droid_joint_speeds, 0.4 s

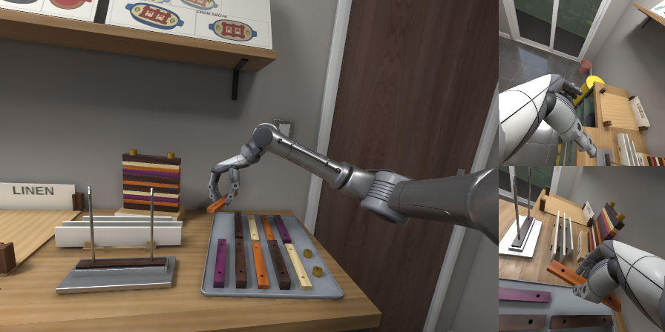R joints 42 57 -23 96 74 -73 6, 707 -354 129, -5 12 -99, 88 47 1, 19, tips 16 32 134, 25 67 135, 6 68 135, -11 67 132. L joints 93 82 -59 125 -108 88 -23, 575 228 371, 64 -49 -59, -36 -87 33, 104, tips 9 10 133, 25 -112 135, 7 -113 135, -11 -113 131. Torso joints 717. Base. Camera 195 89 386, 66 -72 -21, -72 -69 9

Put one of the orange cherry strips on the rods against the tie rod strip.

[0.18, -0.08, -0.12, 0.57, -0.57, -0.35, 1.26, 0.96, 0.000, 0.004, 0.000, 0.000, 0.000, 0.000, 0.000, 0.000, 0.000, 0.000, -0.003, -0.002, 0.00, 0.00, 0.00, 0.00, 0.00, 0.00, 0.00, 0.00, 0.000, 0.000, 0.000, 0.000, 0.000, 0.000, 0.000, 0.000, 0.000, 0.000, 0.000, 0.000, 0.000, 0.000, 0.000, 0.000]
